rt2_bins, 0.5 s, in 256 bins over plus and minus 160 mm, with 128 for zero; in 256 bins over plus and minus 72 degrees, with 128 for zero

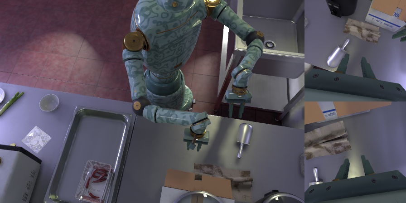R 623 -266 165, 18 -19 -97, -68 -73 2, 36. L 617 -10 214, 49 -37 -79, -60 -80 1, 36. Camera 859 -616 1409, -40 24 -89, 56 83 -3

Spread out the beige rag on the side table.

0 127 128 94 128 128 128 171 128 128 94 128 128 128 171
